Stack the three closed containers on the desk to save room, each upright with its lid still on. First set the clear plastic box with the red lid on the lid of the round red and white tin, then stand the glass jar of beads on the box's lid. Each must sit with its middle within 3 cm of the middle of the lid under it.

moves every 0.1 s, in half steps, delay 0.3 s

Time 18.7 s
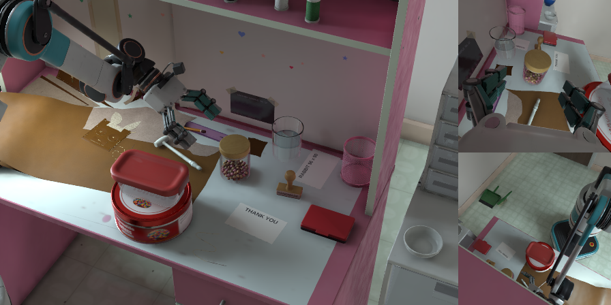C542 R485791595572557462453500412112e405680539

R549538471
R545534472
R539528476
R530520483
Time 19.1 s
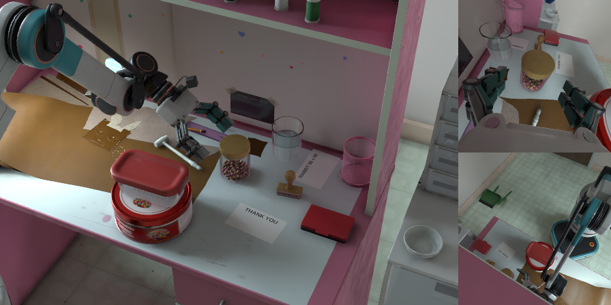C542 R494799590572557462453500412112e411685539

R519514488
R511508491
R505500494
hold
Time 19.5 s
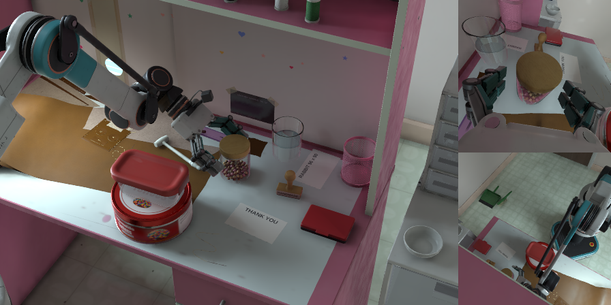C542 R501805586572557462453500412112e416689538

R498496498500500500460
R500496498500500500460
R500496500500500500460
R498496498500500500460
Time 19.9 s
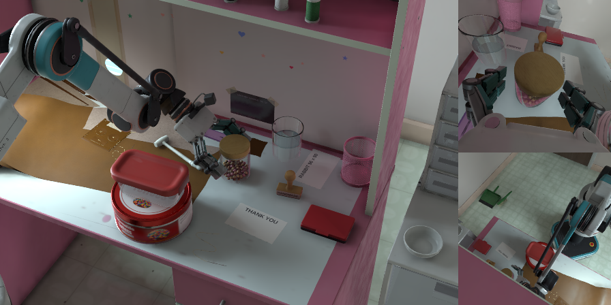C542 R502805585572557462453500412112e416690538

R498496498500500500480
hold
hold
hold
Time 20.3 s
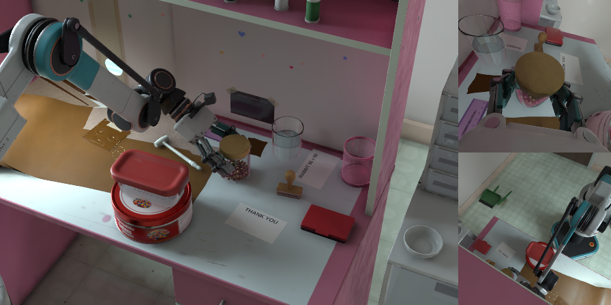C542 R502805586572557461453500412074e416690538

R500486498
R498472498
R495450493
R489428491
R479412484
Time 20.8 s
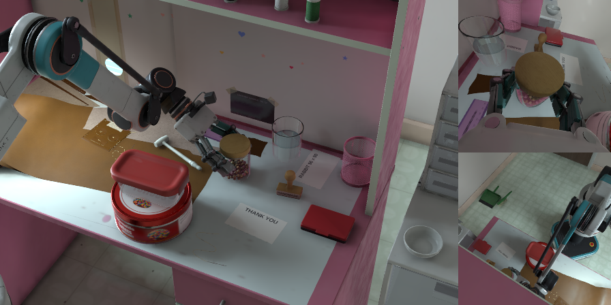C542 R502803586572558461453500412074e416688538

R470406477500498498500
R461408470
R453414465500498498500
R448424461
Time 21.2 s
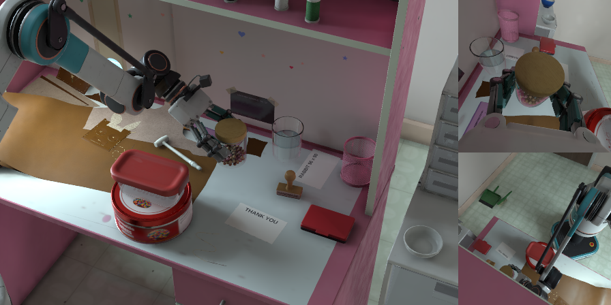C542 R498786583572558462454500411074e411673531

R440432454498498500500
R433442449498498500500
R429450445500498500500
R425462442500496500500
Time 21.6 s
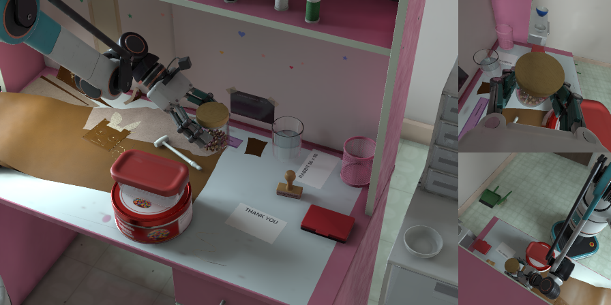C542 R486769575573558464455500410074e402656521

R423474442
R423488442500498500500
R427502445500498500500
R438514454
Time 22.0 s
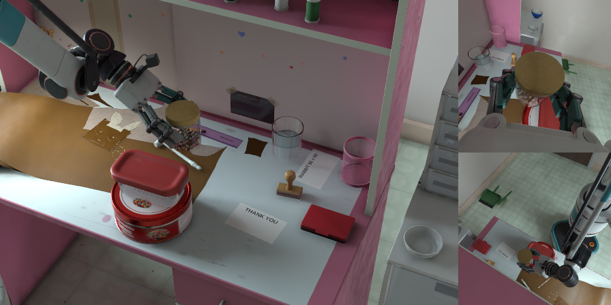C542 R470761563574558466458500409074e393644511

R455524465498500500500
R476524482
R489518493
hold
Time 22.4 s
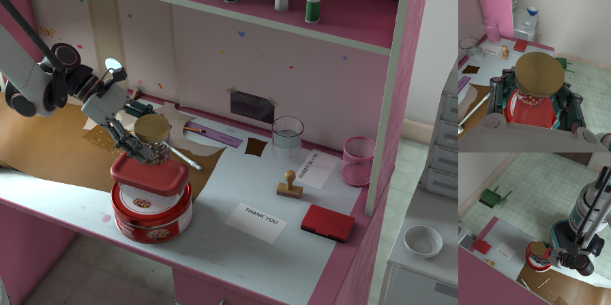C542 R456764553575557467460500408074e387641509

R498500498
hold
hold
R498496498
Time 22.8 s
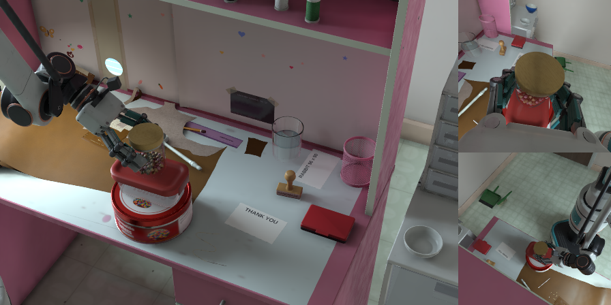C542 R455767552575557467459500409074e387643511

R498500498
R498504498
R498504498
R498502498
R498502498
hold
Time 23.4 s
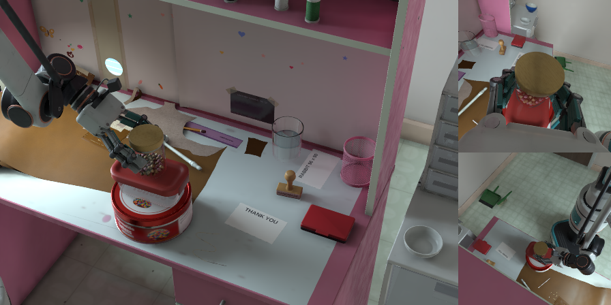C542 R455768552575557467459500409074e388644512

R498498498
R498496498
hold
hold
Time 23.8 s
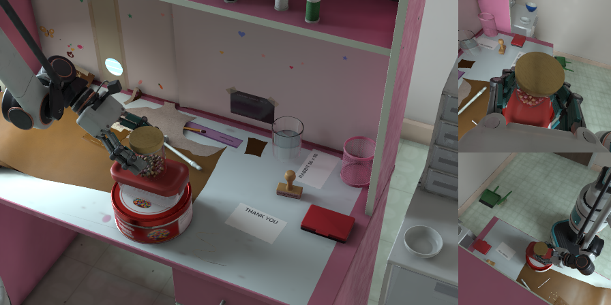C542 R455769552575557467459500409074e388644513

R500496498
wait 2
R498496498
R498498498502500500518
hold
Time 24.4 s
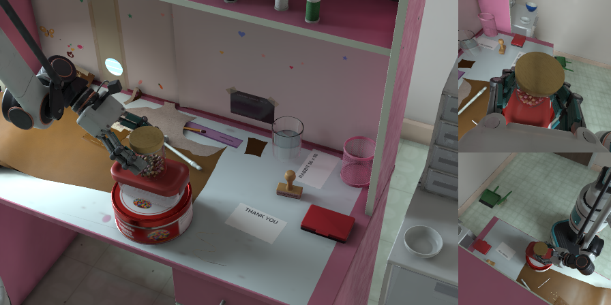C542 R455769552575557467459500409074e388644513

hold
hold
hold
hold
R492496501500500500519
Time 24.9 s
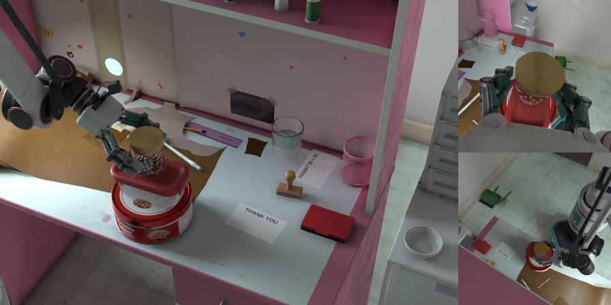C542 R455769552575558467459500409093e388644512

R479494506
R460492514
R440490522
R427488527
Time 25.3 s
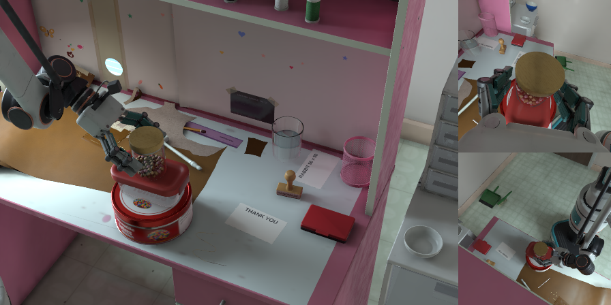C542 R454769553575558467459500409110e387644513

R427488529
R437490524
R456492516500500500500
R475494508
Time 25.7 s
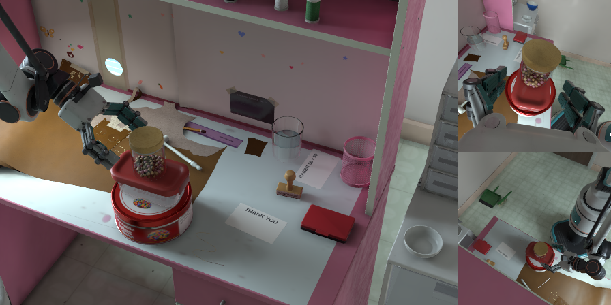C542 R440767559575557467460500409112e379643514

hold
hold
hold
R498496498
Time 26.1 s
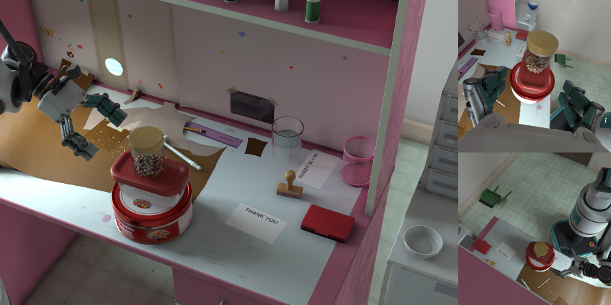C542 R432766562575557467460500409112e376644514

hold
hold
hold
hold
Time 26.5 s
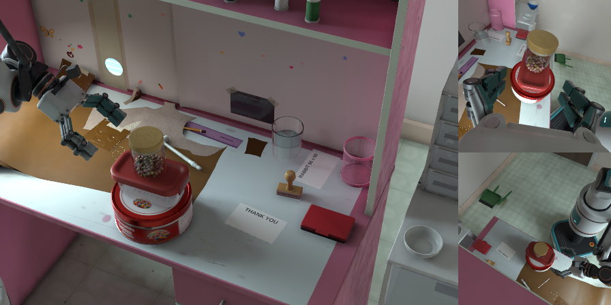C542 R432766562575557467460500409112e376643514

hold
hold
hold
hold
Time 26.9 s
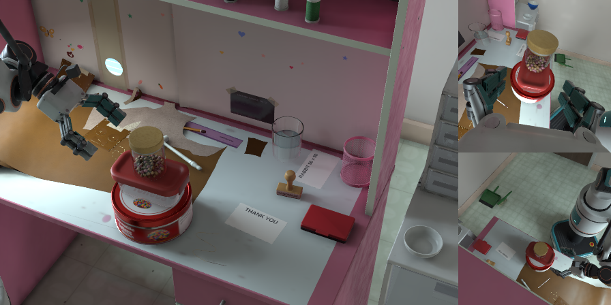C542 R432766562575557467460500409112e376643514

done
